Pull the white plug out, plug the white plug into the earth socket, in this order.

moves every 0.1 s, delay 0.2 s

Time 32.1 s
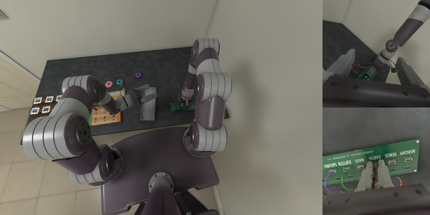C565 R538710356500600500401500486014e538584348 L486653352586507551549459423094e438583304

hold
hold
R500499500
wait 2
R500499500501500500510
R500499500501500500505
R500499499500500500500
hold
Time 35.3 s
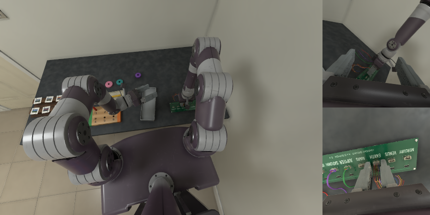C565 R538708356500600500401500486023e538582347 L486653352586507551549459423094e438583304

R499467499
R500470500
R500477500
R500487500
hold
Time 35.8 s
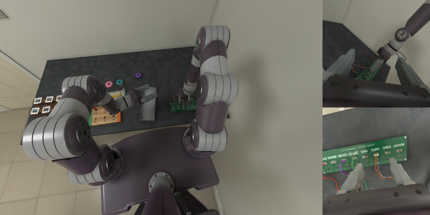C565 R538693357500600500401500486061e538569342 L486653352586507551549459423094e438583304

R500499499
hold
hold
hold
hold
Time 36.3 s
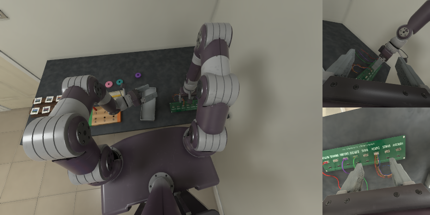C565 R538691356500600500401500486061e538566341 L486653352586507551549459423094e438583304

hold
hold
hold
hold
hold
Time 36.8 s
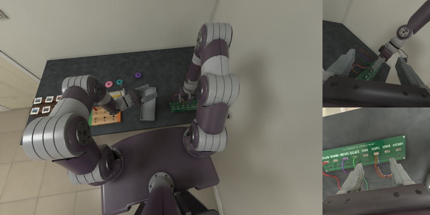C565 R538691356500600500401500486061e538566341 L486653352586507551549459423094e438583304

done
